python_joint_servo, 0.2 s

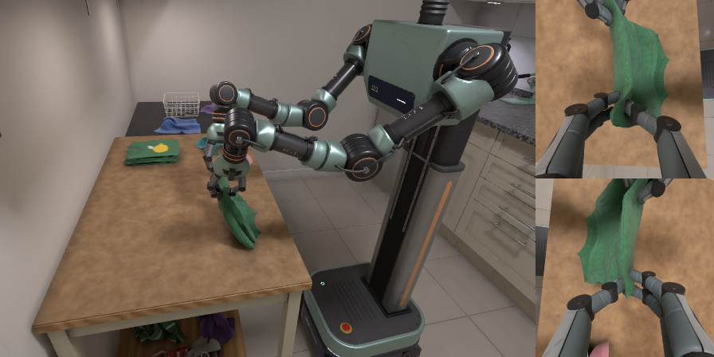R joints 39 -12 72 7 -103 -1, 623 -71 152, 10 30 -95, 98 15 16, 2, tips 0 -6 145, 12 13 148, -12 13 146. L joints 40 -12 70 8 -103 0, 623 67 152, 9 -32 -94, -98 15 -15, 3, tips 0 5 144, 12 -13 148, -12 -17 145. Torso joints 742. Base. Camera 728 799 632, -25 -83 -50, -96 26 5
right.servo_j([0.687, -0.216, 1.251, 0.129, -1.797, -0.011])
right.gripper.move(0.002)
right.move_thumb(0.000, -0.006, 0.145)
right.move_index(0.012, 0.013, 0.148)
right.move_middle(-0.012, 0.013, 0.146)
left.servo_j([0.698, -0.214, 1.228, 0.147, -1.796, -0.005])
left.gripper.move(0.003)
left.move_thumb(0.000, 0.005, 0.144)
left.move_index(0.012, -0.013, 0.148)
left.move_middle(-0.012, -0.017, 0.145)
torso.move(0.742)
base.move(0.000, 0.000, 0.000)

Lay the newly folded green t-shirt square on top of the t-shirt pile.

right.servo_j([0.692, -0.214, 1.238, 0.131, -1.790, -0.012])
right.gripper.move(0.000)
right.move_thumb(0.000, 0.020, 0.129)
right.move_index(0.012, -0.012, 0.136)
right.move_middle(-0.012, -0.008, 0.136)
left.servo_j([0.703, -0.213, 1.215, 0.148, -1.789, -0.006])
left.gripper.move(0.000)
left.move_thumb(0.000, -0.019, 0.129)
left.move_index(0.012, 0.013, 0.135)
left.move_middle(-0.012, -0.002, 0.138)
